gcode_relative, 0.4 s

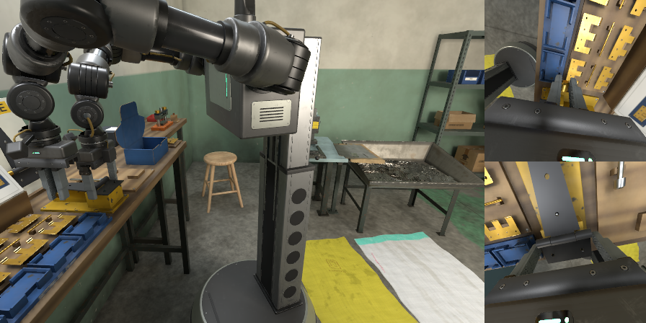R 490 20 61, 0 0 -100, -42 -91 0, 99. L 563 144 112, 0 0 -100, 91 -42 0, 15. Base. Camera 371 782 396, -35 -86 -37, -93 37 0

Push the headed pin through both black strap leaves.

T1 G91 G1 X7.8 Y-49.8 Z29.9 A0.1 B0.0 C0.5 S98.9
T2 G91 G1 X0.0 Y0.0 Z0.0 A0.0 B0.0 C0.0 S0.0
